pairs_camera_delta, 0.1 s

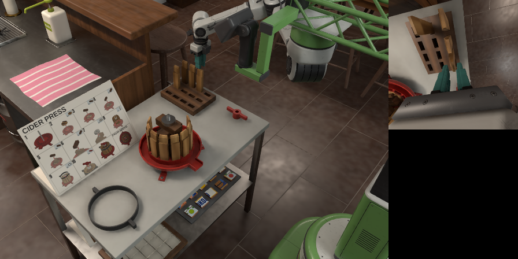R 30 -315 1766, 0 73 68, 68 -50 53, 20. Base. Camera 1172, 0 -72 -69

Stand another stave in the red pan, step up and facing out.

position x=+0 y=+3 z=+1 | base forward=+0 left=+0 turn_left=+0.0
